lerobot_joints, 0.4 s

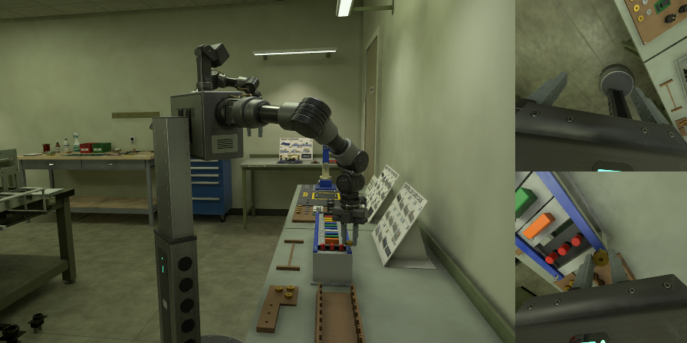R joints 87 89 -125 98 -52 -5 -111, 284 -626 156, 0 0 -100, 47 -88 0, 26. L joints 132 40 -130 100 -74 29 143, 521 362 478, 0 0 -100, 0 -100 0, 110. Torso joints 919. Base. Camera -685 -1577 605, 53 84 -15, 84 -54 -2
{"right_j1.pos": 87.2, "right_j2.pos": 89.3, "right_j3.pos": -125.1, "right_j4.pos": 98.3, "right_j5.pos": -52.3, "right_j6.pos": -5.0, "right_j7.pos": -110.6, "right_grip.pos": 24, "left_j1.pos": 132.2, "left_j2.pos": 39.7, "left_j3.pos": -130.4, "left_j4.pos": 100.2, "left_j5.pos": -74.0, "left_j6.pos": 28.8, "left_j7.pos": 143.3, "left_grip.pos": 100, "t1.pos": 919.0, "forward.pos": 0.0, "left.pos": 0.0, "turn_left.pos": 0.0}

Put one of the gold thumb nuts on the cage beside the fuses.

{"right_j1.pos": 85.5, "right_j2.pos": 88.0, "right_j3.pos": -126.1, "right_j4.pos": 97.1, "right_j5.pos": -49.5, "right_j6.pos": -4.7, "right_j7.pos": -110.6, "right_grip.pos": 0, "left_j1.pos": 132.2, "left_j2.pos": 39.6, "left_j3.pos": -130.4, "left_j4.pos": 100.2, "left_j5.pos": -74.0, "left_j6.pos": 28.8, "left_j7.pos": 143.3, "left_grip.pos": 100, "t1.pos": 919.1, "forward.pos": 0.0, "left.pos": 0.0, "turn_left.pos": 0.0}
